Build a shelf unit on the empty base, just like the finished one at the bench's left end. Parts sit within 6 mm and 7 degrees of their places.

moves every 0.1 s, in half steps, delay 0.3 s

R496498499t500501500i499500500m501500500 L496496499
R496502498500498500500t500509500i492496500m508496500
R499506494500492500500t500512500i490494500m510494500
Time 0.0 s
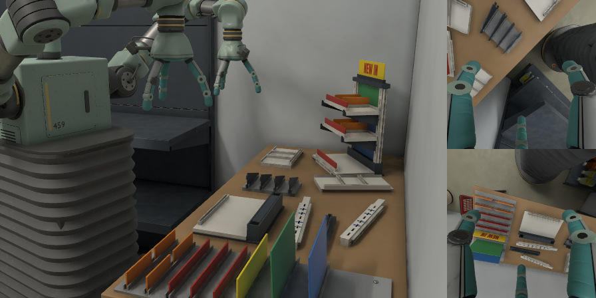C513 R472531513500600500560500580142t500418647i571541647m429541647e414485475 L509538619500600500440500420142t500582647i571459647m429459647e461476671

R500518486500484500500t500511500i491494500m509494500
R503530476500474500500t500508499i491495499m509495499 L498498500
R504544468500464500500t500506500i491495500m509495500
R505552464500456500500t500505500i491495500m509495500
R505556462500452500500t500506500i490494500m510494500
R505558460500452500500t500507500i490494500m510494500
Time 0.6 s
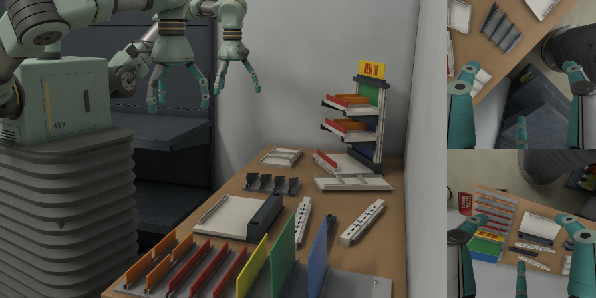C513 R473535510500600500551500586117t500433647i557533647m443533647e414488473 L509538619500600500440500420142t500582647i571459647m429459647e461476671

R507556461500452498500t500508500i490494500m510494500
R507558461500452498500t500508500i490494500m510494500
R507558461500452500500t500508500i490494500m510494500
R507558459500452500500t500508500i490494500m510494500
R507556459500452500500t500508500i489494500m511494500
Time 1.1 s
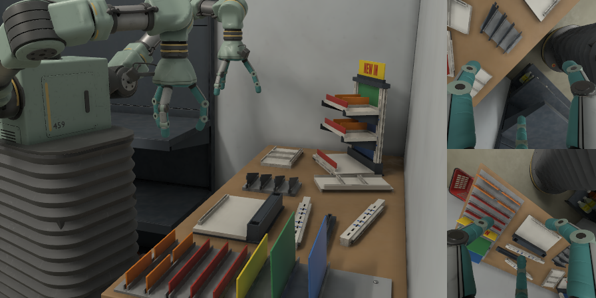C513 R474545503500600500523500597092t500441647i545526647m455526647e413493468 L509538619500600500440500420142t500582647i571459647m429459647e461476671

R505556458500452500500t500511500i489494500m511494500
R505556460500452500500t500512500i489494500m511494500
R505558460500452500500t500512500i495497500m505497500
R507558461500452500500t500512500i496497500m504497500
R507558461500452500500t500509500i499499500m501499500
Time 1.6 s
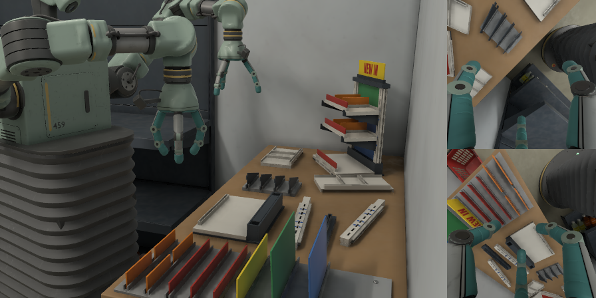C513 R476558495500600500489500599060t500454647i530517647m470517647e413500464 L509538619500600500440500420142t500582647i571459647m429459647e461476671

R507558461500452500500t500506498i490494496m510494496
R507558459502452498500t500504500i499500500m501500500
R507558459500452498500t500505499i493496498m507496498
R507556459500452498500t500511497i488493495m512493495
R507556461500452500500t500501500i499500500m501500500
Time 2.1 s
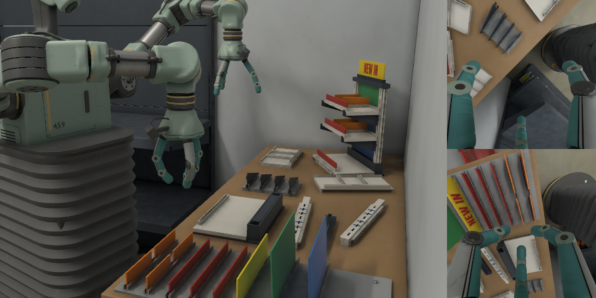C513 R478572486499600500453499588034t500471646i520511646m480511646e413509460 L509538619500600500440500420142t500582647i571459647m429459647e461476671

R505556460500452500500t500498501i506504502m494504502
R507558461500452500500
R505558460500452500500
R507554461500454498500
R505552464500456498500
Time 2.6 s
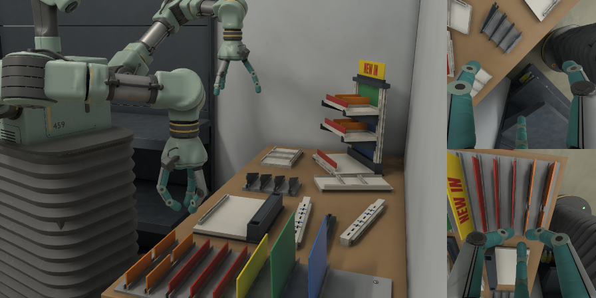C513 R481584478499600501425499567029t500475646i518511645m482511645e414516458 L509538619500600500440500420142t500582647i571459647m429459647e461476671

R504542470500464498500i501500500m499500500
R503532478500472500500
R502516488500484500500
R499506494500492500500
hold
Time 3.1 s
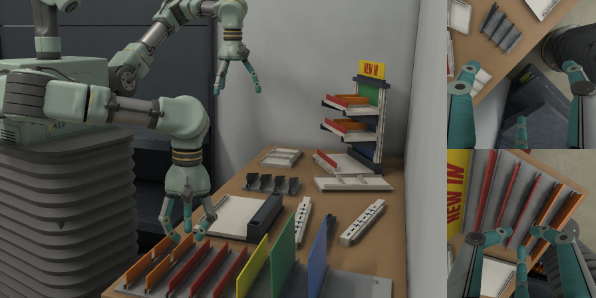C513 R482595470499600501409499541036t500474646i522513647m478513647e414523458 L509538618500600500440500420142t500582647i571459647m429459647e461476671

hold
hold
hold
hold
hold
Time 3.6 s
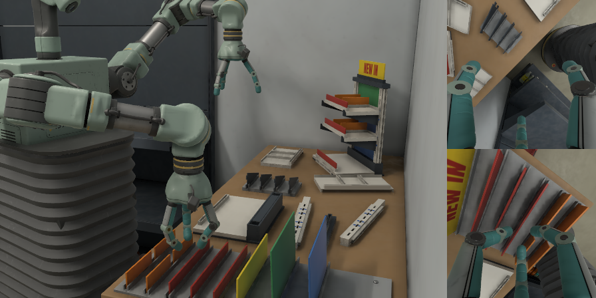C513 R483597469499600501407499536036t500474646i522513647m478513647e415523458 L509538619500600500440500420142t500582647i571459647m429459647e461476671

hold
R496496501
hold
hold
R496496499
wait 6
R496504501499500496500t500504500i496498500m504498500
R494510503495500489500
R492524503494500485500t500504500i496498500m504498500
R494534503492500481500t500504500i496497500m504497500
R496546501494500485500t500504500i496497500m504497500
R500550502t500504500i496498500m504497500
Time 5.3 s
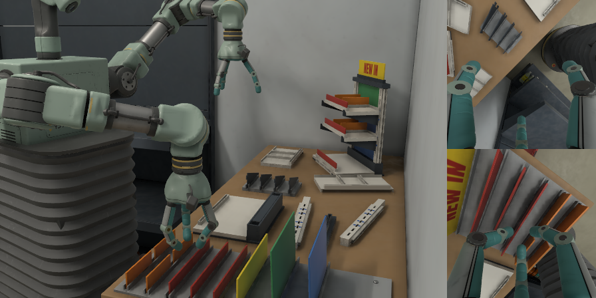C513 R482597469501600500407501536031t500477646i520512647m480512647e413523457 L509538619500600500440500420142t500582647i571459647m429459647e461476671

R500544500t500504500i495498500m505498500
R500530500t500504500i495498500m505498500
R500516500t500504500i496497500m505498500
Rt500504500i496497500m505497500
Rt500504500i495497500m505497500
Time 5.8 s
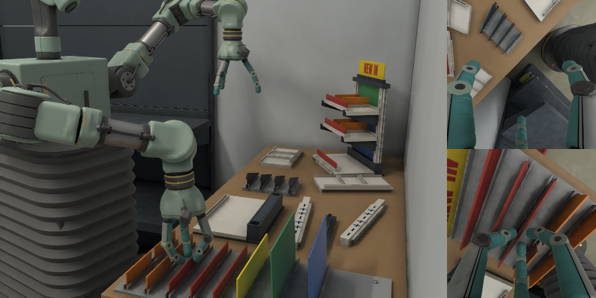C513 R482607469509599496407510536017t500483646i514508647m486508647e411530454 L509538619500600500440500420142t500582647i571459647m429459647e461476671

Rt500504500i495497500m505497500
Rt500499500i495497500m505497500
Rt500499500i495497499m505497499
Rt500509495i489493492m511493492
R496498499t500519490i479488484m520488484
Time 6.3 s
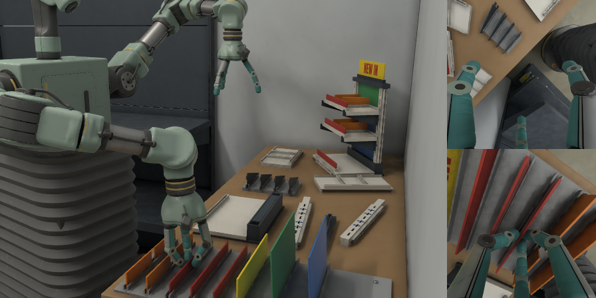C513 R483608469509599496407510536005t500487647i509505647m492505647e411531454 L509538619500600500440500420142t500582647i571459647m429459647e461476671

R496490499t500525485i473484475m527484475
R496478501i474485477m526484477
R494458503
R491442509
R486436528500498500500
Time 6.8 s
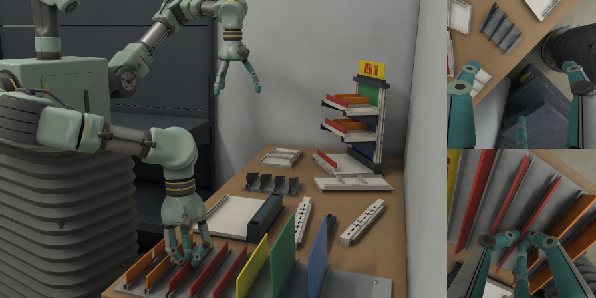C513 R482609469509599496407510536000t500489646i506504646m495504646e411531454 L509538618500600500440500420142t500582647i571459647m429459647e461476671

R481440552
R477454584500496502500
R472466609499496504500
R469476629501496506500
R469478635501496506500
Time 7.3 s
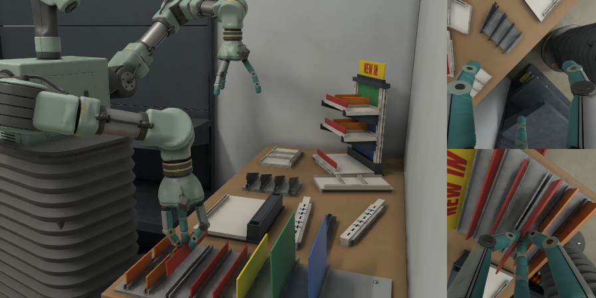C513 R481599473509599496407510535000t500490646i505504646m495504646e410524454 L509538619500600500440500420142t500582647i571459647m429459647e461476671

R468480639501496506500
R466482639501496506500
R466482639501496506500
R466482639501496506500
R468480639501496506500
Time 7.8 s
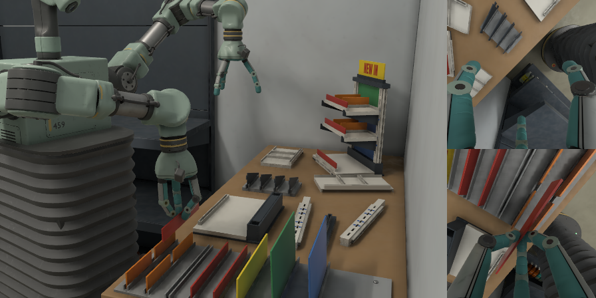C513 R475593498506600496406507532000t500490646i505504646m495504646e416519460 L509538619500600500440500420142t500582647i571459647m429459647e461476671

R468482637501496506500
R469482631501498506500
R471484619501498506500
R476486594
R481490566500498502500
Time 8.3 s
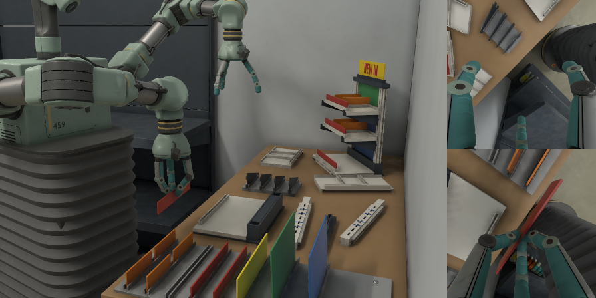C513 R468590530502600496405503530000t500490645i505504646m495504646e429516477 L509538619500600500440500420142t500582647i571459647m429459647e461476671

R489494535
hold
R496496503
R496496499502500500500
hold
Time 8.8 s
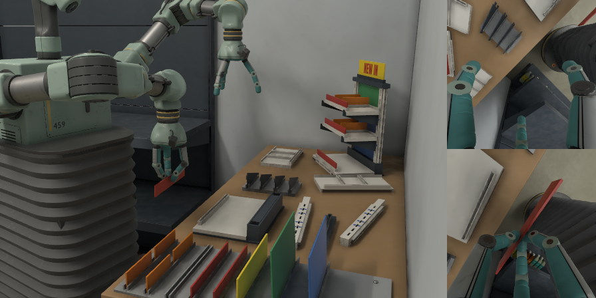C513 R465588546499600496404500529000t500490645i505504646m495504646e434516486 L509538619500600500440500420142t500582647i571459647m429459647e461476671

hold
R498498500
hold
B503503499
B511512494
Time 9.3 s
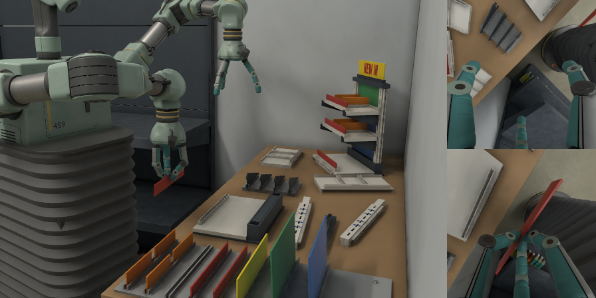C513 R464588546499600497404500529000t500490645i505504646m495504646e434516486 L509538619500600500440500420142t500582647i571459647m429459647e461476671

B522524488
B532535483
B538542481
B539543480
B534538482
B525528487
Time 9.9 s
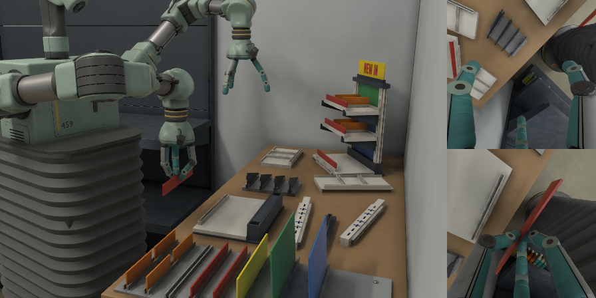C513 R476587546499600497405500532000t500490645i505504646m495504646e447516487 L522538616500600500438500422142t500582647i571459647m429459647e482476670

B513515493
hold
hold
hold
hold
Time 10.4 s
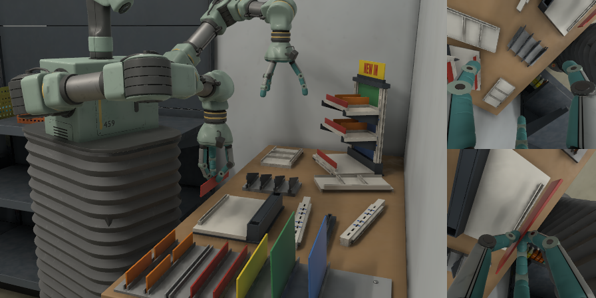C513 R495588545498600497407500536000t500490645i505504646m495504646e459516487 L545539614499600500434499425142t500582647i571459647m429459647e500476670

hold
hold
hold
hold
hold
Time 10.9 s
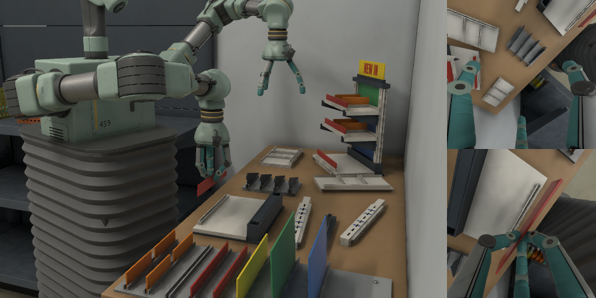C513 R494588545499600497407500536000t500490645i505504646m495504646e459516487 L544539614499600500434499425142t500582647i571459647m429459647e500476669

hold
hold
hold
R498508500
R496520499
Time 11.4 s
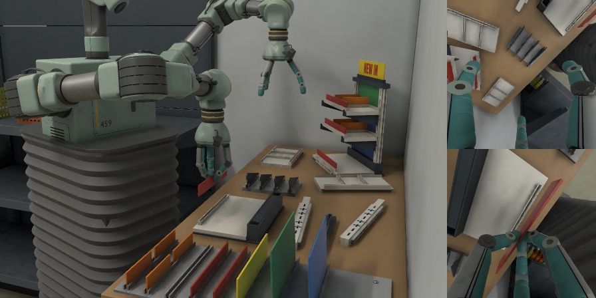C513 R494588545499600497407500536000t500490645i505504646m495504646e459516487 L543538614500600500434500425142t500582647i571459647m429459647e500476669

R496540499
R498552500 L496496499
R498552500
R498544500
R498524502
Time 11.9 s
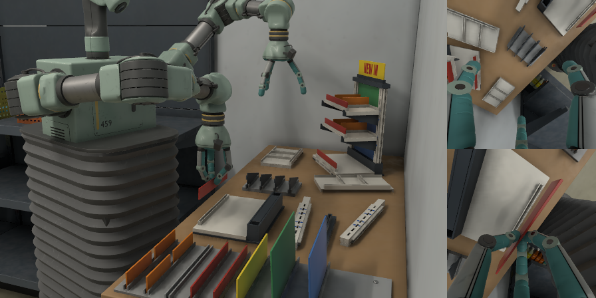C513 R494592545499600497407500536000t500490645i505504646m495504646e460520487 L544538614500600500434500425142t500582647i571459647m429459647e500476669

hold
R498500500
hold
hold
hold
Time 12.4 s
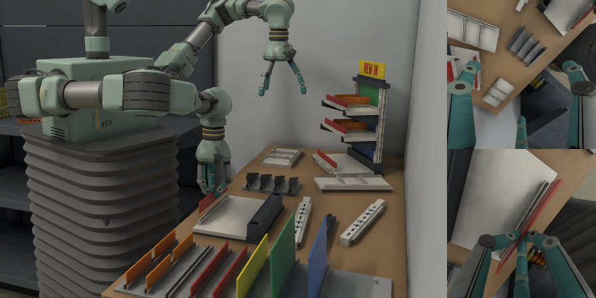C513 R494599545499600497407500536000t500490645i505504646m495504646e460524488 L544538614500600500434500425142t500582647i571459647m429459647e500476669

R496498499500498500500
hold
hold
hold
R498496500
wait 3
R498506500497500496500
R498516500495500491500
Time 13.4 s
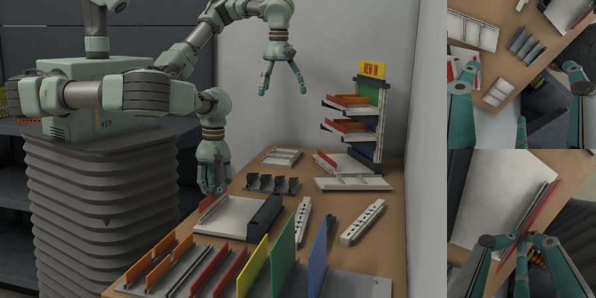C513 R494599545499600497406500535000t500490645i505504646m495504646e460524488 L544538614500600500434500425142t500582647i571459647m429459647e500476669

R496522501
R496520501
R498512504
R499506506
R499504506504500499500
R500506502506500497500
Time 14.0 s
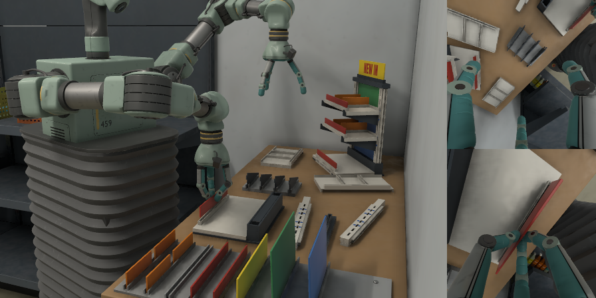C513 R494603545502600495407504535000t500490645i505504646m495504646e461525488 L544538614500600500434500425142t500582647i571459647m429459647e500476669

R498510498
R496512498504500497500
R496510499
R496508499
R498502500
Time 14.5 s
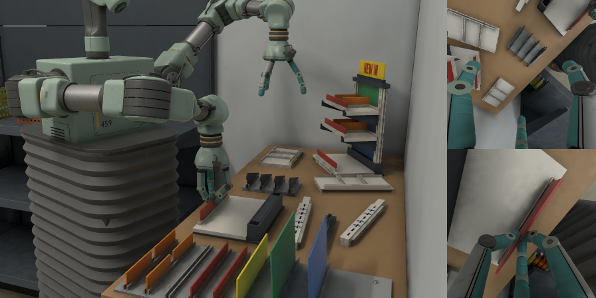C513 R494605545504600498407504535000t500490645i505504646m495504646e460528487 L544538613500600500434500425142t500582647i571459647m429459647e500476669

hold
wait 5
Rt500519489i477486481m523486481
Rt500509495i490493491m510493491
Rt500496500i505502499m494502499
Rt500492501i511506501m489506501
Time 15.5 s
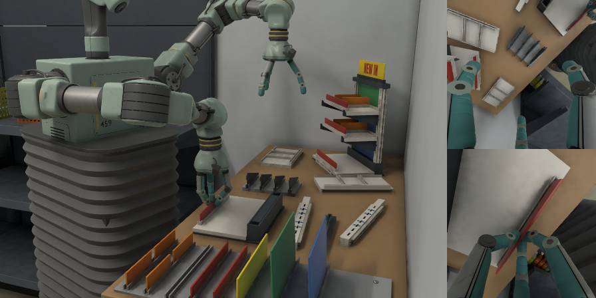C513 R494606545504600498407505535000t500490645i505504646m495504646e460529486 L544538614500600500434500425142t500582647i571459647m429459647e500476669

Rt500491501
Rt500493501i509505502m491505502
Rt500498500i507504502m493504502
Ri504502501m496502501
R498494500i501500500m499500500 L498498500498498500500
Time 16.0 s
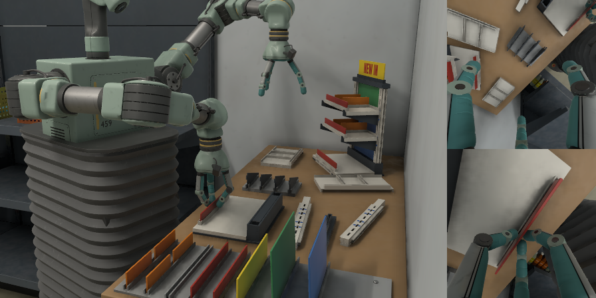C513 R494606545504600498407505535016t500481646i513508645m488508645e460529486 L544538614500600500434500425142t500582647i571459647m429459647e500476669

R496484499i499499500 L498500498498494500500
R494468497m501499500 L501504496494486497500
R491450495 L501508494490476497500
R482440482 L503512492484466496500
R471436462 L505516491482460498500
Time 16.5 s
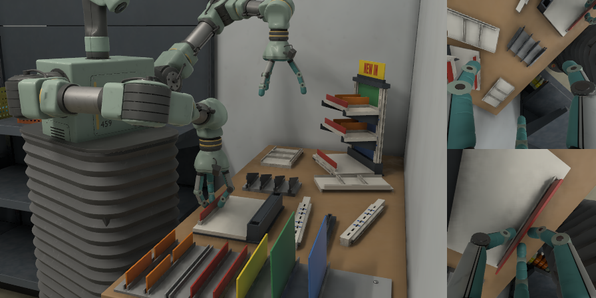C513 R494606545504600498407504535024t500480646i517510647m483510646e460529486 L544538613500600499435499424142t500582647i571459647m429459647e500476670

R454440434 L507518489480456497500
R439448410 L508520487480456499500
R427454392 L508518487480454499500
R422458385 L506518487480456501500
R422458383 L505518489480454501500
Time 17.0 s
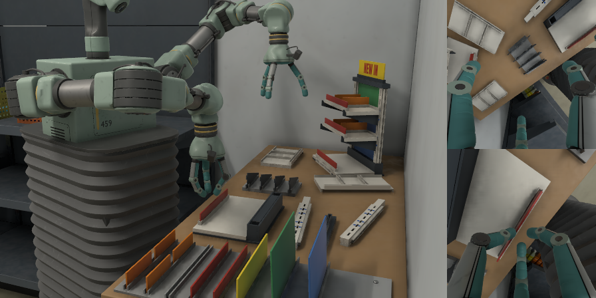C513 R489594539504600498407505535022t500480646i516509647m484509647e452519477 L546542611503599488457491410142t500582647i571459647m429459647e502484675

R422458385 L507518489479456503500
R422458385 L507520489479454503500
R420460385 L510520487479456505500
R420460383 L508520487479456505500
R420460383 L508518485481456508500
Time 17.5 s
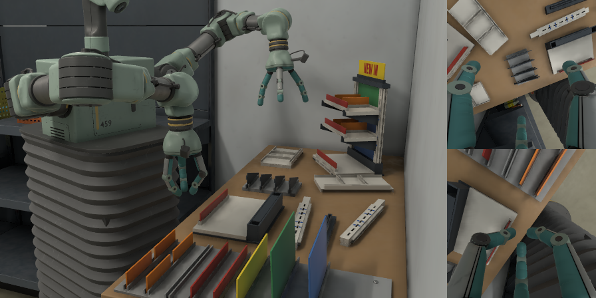C513 R476586517505600498407505535022t500480646i516509647m484509647e434513461 L547546609507597477485478404142t500582647i571459647m429459647e502491680

R422458383 L508516485481454508500
R422458385 L508518485483454508500
R422458385 L508518485483454510500
R422460385 L508518483483456510500
R424460387 L510516483483456510500
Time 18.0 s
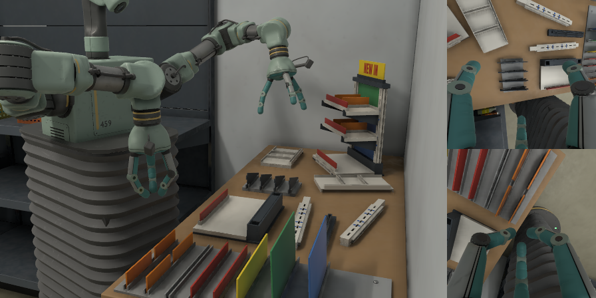C513 R460578493505600498407505535022t500480646i516509647m484509647e405508448 L550550605512593466517465408142t500582647i571459647m429459647e503499684

R427462392 L510516483485454510500
R439468410 L510516481484454512500
R452476431500500502500 L510516481484454512500
R471484458 L511516479486454514500
L512514481486454512500e523530491
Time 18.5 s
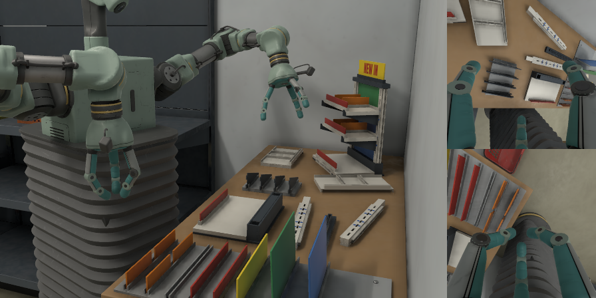C513 R443569467505600499407505536022t500480646i516509647m484509647e372508446 L553555601518590459550456425142t500582647i571459647m429459647e505505685

L513514479488454515500e525530491
R498498500 L513512479488454513500
L513512479488454515500
L513510477488454515500
L515510478490454515500
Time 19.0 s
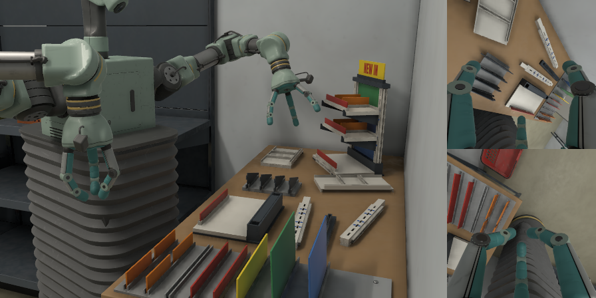C513 R438567460504600499407504536022t500480646i516509647m484509647e367508446 L556558597523588457573456448142t500582647i571459647m429459647e508510684

L515508476490454513500
L517508478492454513500
L515508476492452513500
L517506476492452515500
L517506474492452515500
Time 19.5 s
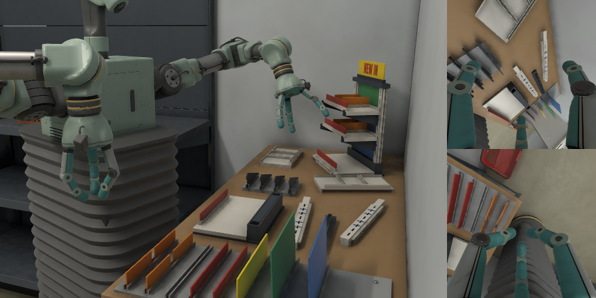C513 R438567460504600499407504536022t500480646i516509647m484509647e367508446 L559561592527587459590462478142t500582647i571459647m429459647e514515680

L517504474492454513500
L517504474492454513500
L517504474492454513500
L519502474492452513500
L519502474494452513500
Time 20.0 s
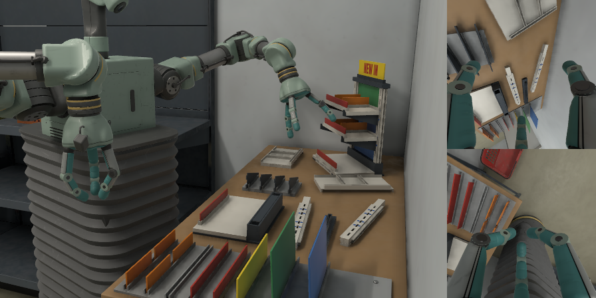C513 R438567460504600499407504536022t500480646i516509647m484509647e367508446 L564563587531588465595471512142t500582647i571459647m429459647e518507673

L521502474494452513500
L521502474494454513500
L521502474494454513500
L521500474494454513500
L521500476494452513500
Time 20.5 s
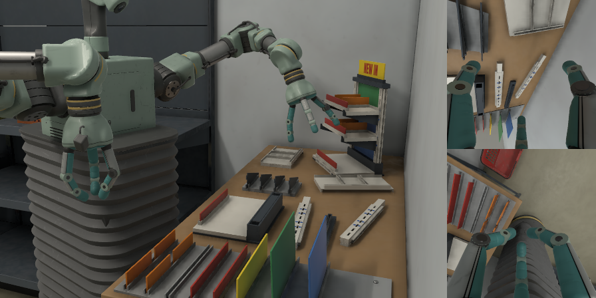C513 R438567460504600499407504536022t500480646i516509647m484509647e367508446 L568564582533590472588481545142t500582647i571459647m429459647e523498663

L521500474495452511500
L521502476495452511500
L521502474495452511500
L523502477495452511500
L521502476494452513500
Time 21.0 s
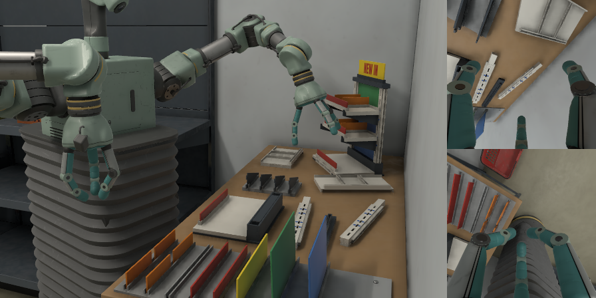C513 R438567460504600499407504536022t500480646i516509647m484509647e367508446 L573565576533593481566492574142t500582647i571459647m429459647e527492649

L523502477495454511500
L521502476494454513500
L521502476495454511500
L521502478495452511500
L521504478495452511500
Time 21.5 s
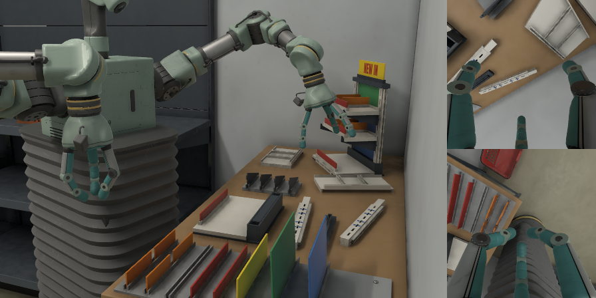C513 R438567460504600499407504536022t500480646i516509647m484509647e367508446 L578566572530595487541499591142t500582647i571459647m429459647e530490640

L521504478493452511500e516514450
L521504480495452511500e516516450
L521506480495452511500
L519504480494454513500
L519506480494454513500
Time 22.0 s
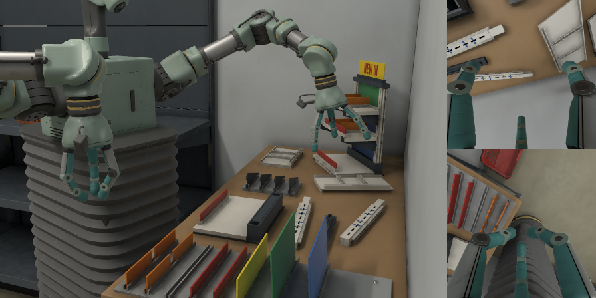C513 R438567460504600499407504536022t500480646i516509647m484509647e367508446 L583567567524597493504506600142t500582647i571459647m429459647e533491628

L519506480494454513500
L519508480496452512500
L519508480496452512500
L518508482496452512500
L518508482496452512500
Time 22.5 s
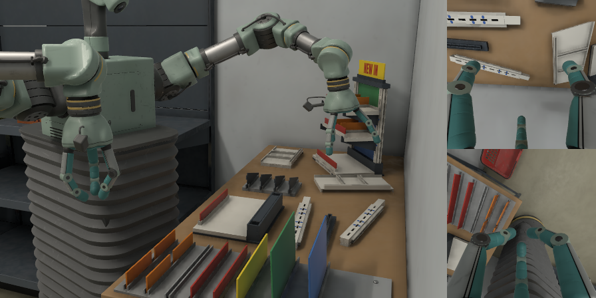C513 R438567460504600499407504536022t500480646i516509647m484509647e367508446 L587569563517598497473508596142t500582647i571459647m429459647e535493620

L516508482496452512500
L516508482496452512500
L516508484498454512500e509542443
L514508486498458512500e510550451
L509506489499466508500e511546463
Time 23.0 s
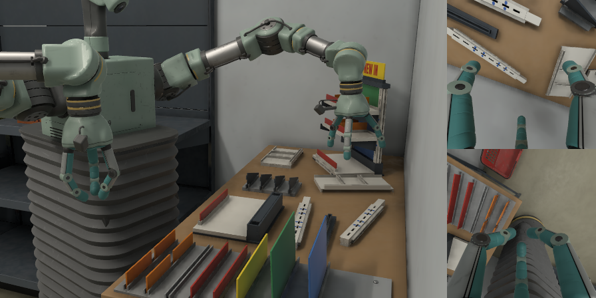C513 R438567460504600499407504536022t500480646i516509647m484509647e367508446 L591571559509600499441506581142t500582647i571459647m429459647e537497609

hold
L500500500500490502500
hold
hold
hold
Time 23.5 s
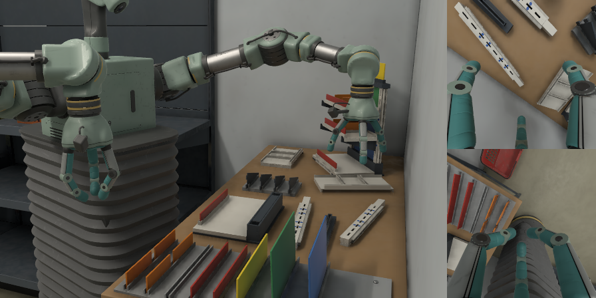C513 R438567460504600499407504536022t500480646i516509647m484509647e367508446 L594573555502600500421502561142t500582647i571459647m429459647e539505601

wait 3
R500498502 L496496503
hold
hold
L498496502
hold
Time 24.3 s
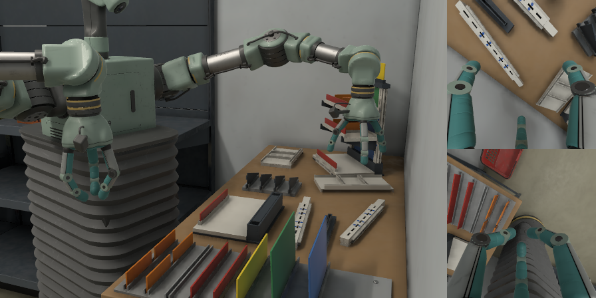C513 R438567460504600499407504536022t500480646i516509647m484509647e367508446 L594573555501600500420501560142t500582647i571459647m429459647e539505601

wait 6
L496498503
hold
hold
hold
L498496504
L497494506
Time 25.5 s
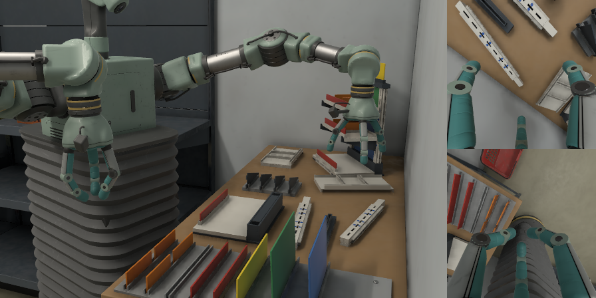C513 R438567460504600499407504536022t500480646i516509647m484509647e367508446 L594573556501600500420501560142t500582647i571459647m429459647e539505601

L498488512500500498500
L499478520
L502466531501500496500
L503454543502498496500
L501444555503498494500
L500438566503498492500
L496432578503498492500
